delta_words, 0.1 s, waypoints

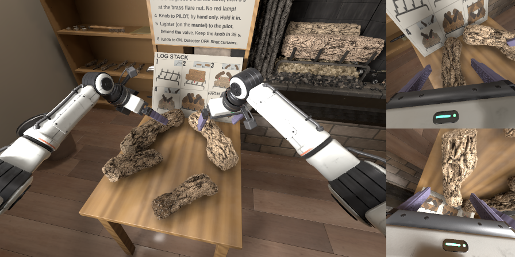R 92 416 521, -14 87 48, -96 0 -28, 128. L -164 419 582, 37 78 51, 80 0 -60, 128. Base. Head 6 40. Camera 992, 0 64 76, 100 0 0

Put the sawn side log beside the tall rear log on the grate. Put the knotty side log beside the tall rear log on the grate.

R left 2 down 18 away 3 L down 17 away 4 B500500500 E502499
